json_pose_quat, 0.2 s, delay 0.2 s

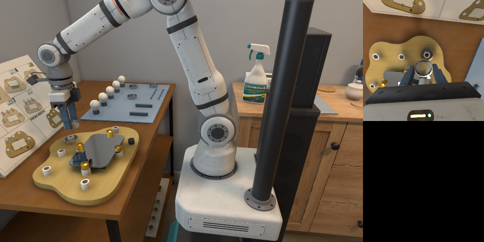R 540 37 885, 0 0 -100, 20 -98 0, 47. Base. Camera 81 702 1261, 12 -88 -46, -99 -13 0
{"arm": {"position": [0.540, 0.037, 0.885], "rotation": [0.000, -0.995, -0.098, 0.002], "gripper": 0.047}, "base": [0.000, 0.000, 0.000]}

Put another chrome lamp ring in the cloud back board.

{"arm": {"position": [0.544, 0.112, 0.853], "rotation": [0.004, -0.994, -0.113, 0.003], "gripper": 0.037}}
